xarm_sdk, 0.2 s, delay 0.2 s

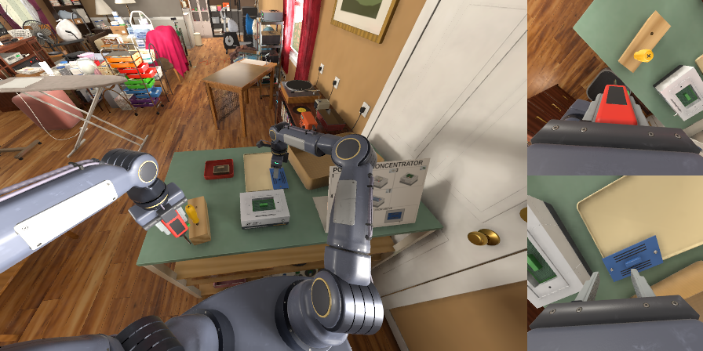R 606 -220 117, 0 0 -100, 90 -44 0, 57. L 331 176 275, 0 0 -100, 57 -82 0, 42. Base. Camera 41 -11 737, 65 -16 -74, -24 -97 0
right.set_servo_cartesian([605.6, -219.8, 116.5, 180.0, 0.0, 63.6])
right.set_gripper_position(439)
left.set_servo_cartesian([330.7, 176.2, 275.4, 179.9, 0.1, 35.1])
left.set_gripper_position(324)
base.move(0.0, 0.0, 0.0)

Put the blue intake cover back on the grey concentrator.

right.set_servo_cartesian([636.2, -241.5, 107.9, 179.9, 0.1, 80.7])
left.set_servo_cartesian([330.5, 176.2, 276.4, 179.9, 0.1, 35.1])
left.set_gripper_position(220)
